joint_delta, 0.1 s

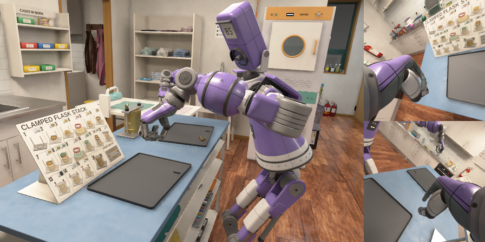R joints 106 69 -80 83 132 -81 -78, 472 -304 179, 2 16 -99, 2 99 16, 9, tips 16 30 123, 16 64 125, 6 43 74, -10 40 65. L joints 145 86 -107 116 73 -75 43, 467 392 244, 0 0 -100, -98 -21 0, 0, tips 17 -39 106, 19 -51 108, 7 -43 68, -10 -41 61. Torso joints 450. Base. Camera 386 1146 536, -1 -96 -28, -100 0 4

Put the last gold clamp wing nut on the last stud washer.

R521476459493508405387506t500496501i499503501m500500501r500500500 L502500502500501498499500t500499499i501502499m500500501r500500501 T499 B500500500
